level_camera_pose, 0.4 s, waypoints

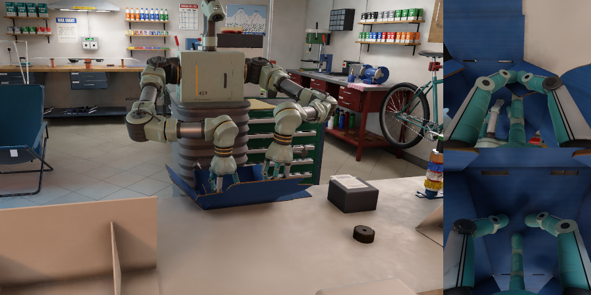R 13 528 1106, 0 100 -1, 24 1 97, 28, tips 0 -23 144, 19 11 144, -19 11 144. L 186 475 1099, -12 99 4, 71 11 -70, 0, tips 0 7 146, 5 -2 146, -9 -5 147. Base. Camera 1393, 1 30 95, 100 -2 0
R503632527500600499524501597028t500500500i500500500m500500500 L546619525488599504571511430000t500500500i500500500m500500500 B500500500

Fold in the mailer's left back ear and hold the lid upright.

R503634527499600500524500597038t500496502i504502502m497502502 L540624533491600497586507450012t500484491i480511484m523513484
